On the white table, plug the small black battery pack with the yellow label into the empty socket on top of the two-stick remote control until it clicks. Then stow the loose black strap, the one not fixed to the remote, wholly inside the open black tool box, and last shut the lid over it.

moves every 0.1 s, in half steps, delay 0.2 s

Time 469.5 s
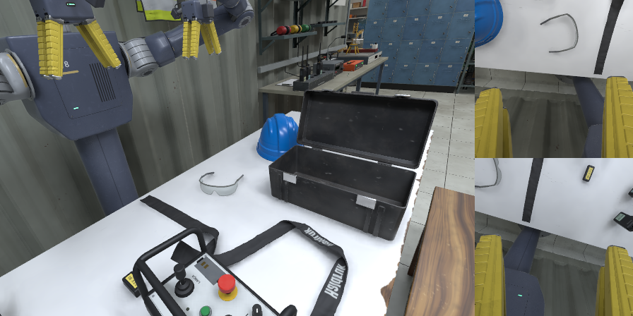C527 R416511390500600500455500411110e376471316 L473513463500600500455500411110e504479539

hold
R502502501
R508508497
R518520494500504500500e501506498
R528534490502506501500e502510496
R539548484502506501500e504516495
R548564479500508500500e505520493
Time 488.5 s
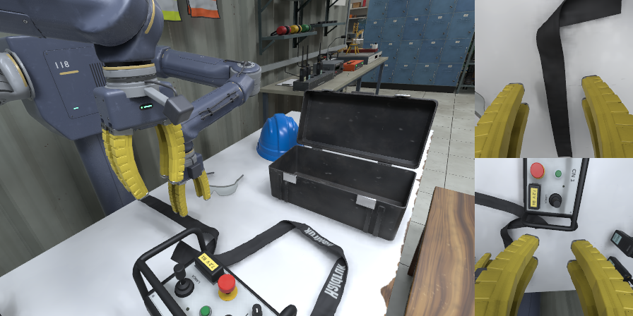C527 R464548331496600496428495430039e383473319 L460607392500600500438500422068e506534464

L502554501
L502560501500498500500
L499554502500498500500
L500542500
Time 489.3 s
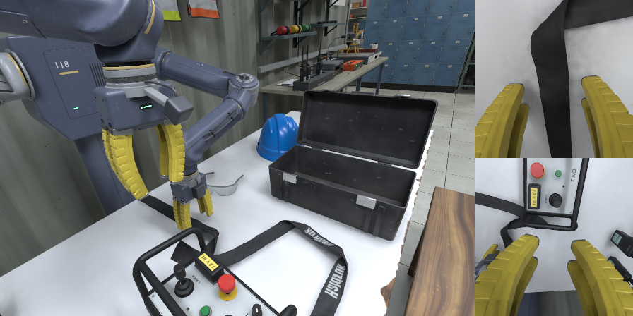C527 R464548331496600496428495430039e383473319 L460625392500600501440500420068e502546465

L500518500
hold
hold
L500504500500500500490
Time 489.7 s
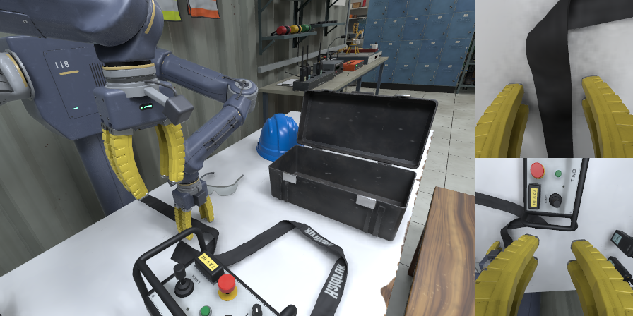C527 R464548331496600496428495430039e383473319 L460629392500600500439500420069e502548465

L500504500500500500490
L500504500500500500490
hold
hold
L502504501500498500460
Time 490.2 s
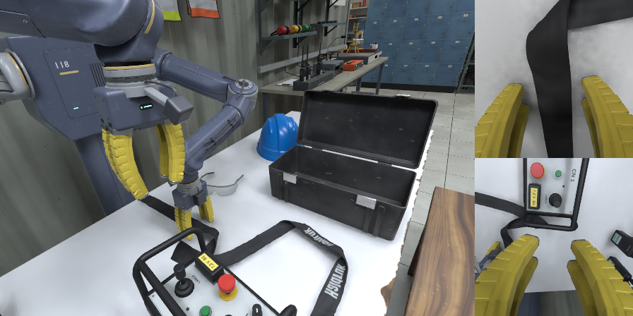C527 R464548331496600496428495430039e383473319 L460629392500600500439500421061e502548464

L502504501500498500490
L500504500500500500460
L497504497499502502460
L498504499499500502490
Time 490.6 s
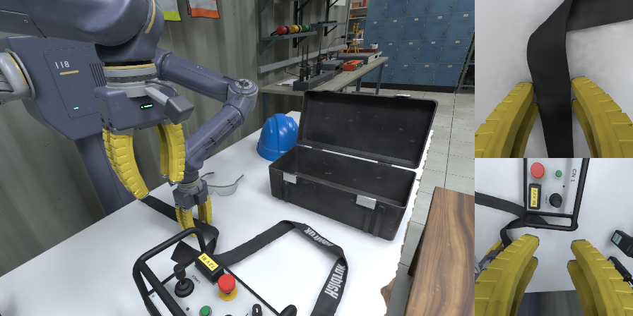C527 R465548331496600496428495430039e383473319 L460629392501600500440500420028e502548465

L500502500500500500490
L500502500500500500490
L500500500500500500490
L500500500500500500491
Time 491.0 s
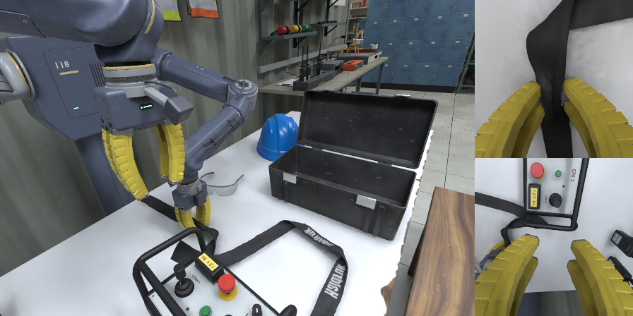C527 R464548331496600496428495430039e383473319 L460630392500600500440500420018e501548464

L500500500500500500490
L500500500500500500490
L500500500500500500492
L500500500500500500495
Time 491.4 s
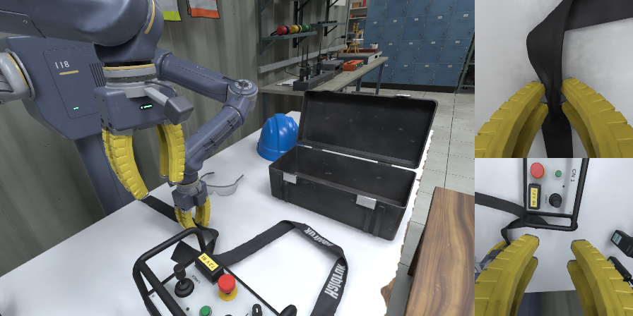C527 R464548331496600496428495430039e383473319 L460630392500600500440500420011e501548464

L500500500500500500493
L500500500500500500493
L500500500500500500494
hold
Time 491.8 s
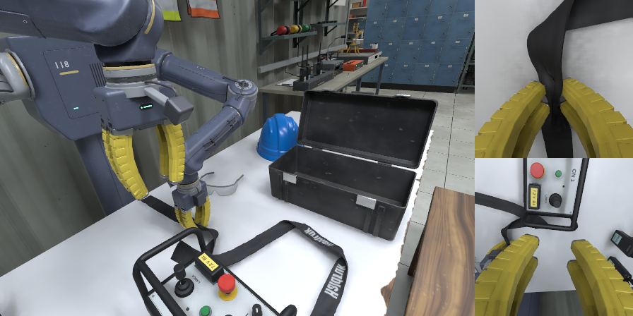C527 R464548331496600496428495430039e383473319 L460630392500600500440500420004e501548464

hold
hold
L500486500
L500468500
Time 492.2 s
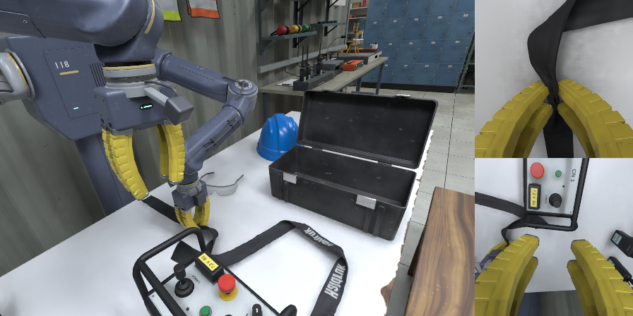C527 R464548331496600496428495430039e383473319 L460630392500600500439500420005e501548464

L500442500
L500420500
L501402498
L500394500e516434498
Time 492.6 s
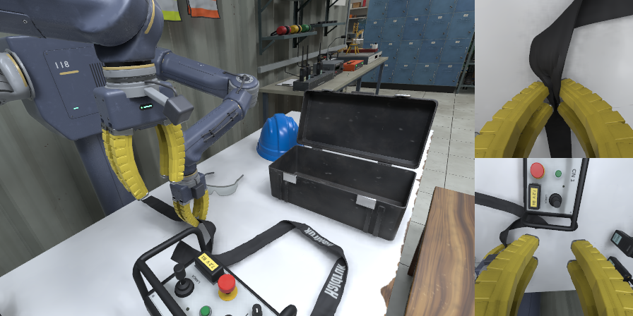C527 R464548331496600496428495430039e383473319 L460618392500600500440500420005e504541464

L500390500e513434499
L500390500e512430498
L500390500e507428499
L500390500
